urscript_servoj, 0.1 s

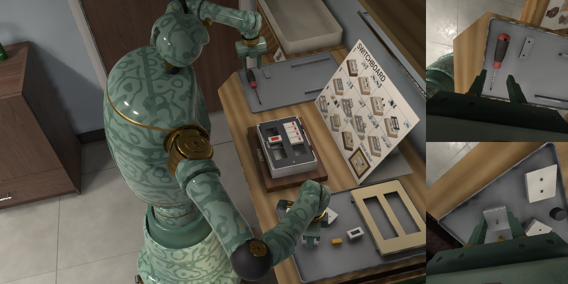R joints 75 79 -87 122 100 -87 -89, 382 -365 34, 0 1 -100, 34 94 1, 44. L joints 76 78 -72 120 116 -106 -15, 408 369 110, 0 0 -100, 100 -2 0, 44. Torso joints 268. Base. Camera 85 -1005 1242, 6 67 -74, 97 -21 -11
servoj([1.3148, 1.3758, -1.5232, 2.1238, 1.7396, -1.5243, -1.5612]) # right
rq_move(154) # right
servoj([1.3260, 1.3547, -1.2549, 2.1011, 2.0232, -1.8469, -0.2695]) # left
rq_move(153) # left
set_torso([0.268])
set_base([0.000, 0.000, 0.0000])

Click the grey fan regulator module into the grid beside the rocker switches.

servoj([1.3256, 1.3803, -1.5166, 2.1309, 1.7578, -1.5421, -1.5551]) # right
rq_move(177) # right
